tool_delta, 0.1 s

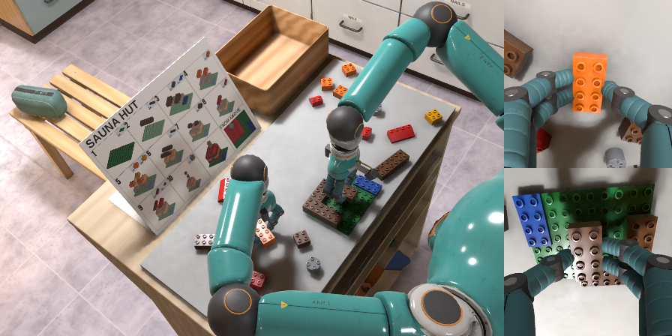R 88 1022 682, 1 100 1, -62 2 -78, 25, tips 0 -22 145, 12 20 146, -12 20 146. L -111 1055 600, 0 100 0, 86 0 51, 25, tips 0 22 145, 12 -21 146, -12 -21 146. Base. Camera 1951, -10 80 59, 99 13 0

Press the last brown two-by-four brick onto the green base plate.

R500499509498500500485t500523490i500479492m500480493 L500500500500500500485t500476489i500520492m500518493 B500500500
